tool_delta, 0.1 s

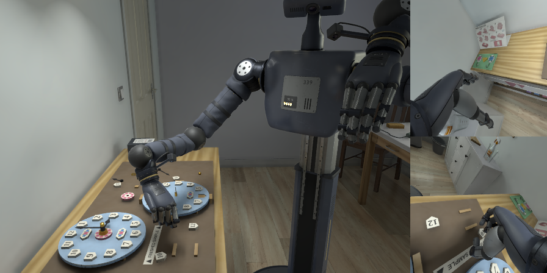R -127 520 760, 0 100 1, 63 0 -78, 20, tips 17 23 107, 17 70 108, 7 44 74, -10 40 66, -21 39 60. L 274 151 513, 0 100 0, 66 0 75, 96, tips 15 12 123, 21 -106 124, 4 -106 125, -12 -107 122, -28 -104 102. Base. Camera 607, -1 30 95, 100 2 0

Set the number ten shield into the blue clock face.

R467523521500499525501t500500501i500500500m500500499r500500500l500500500 L500500500 B500500500
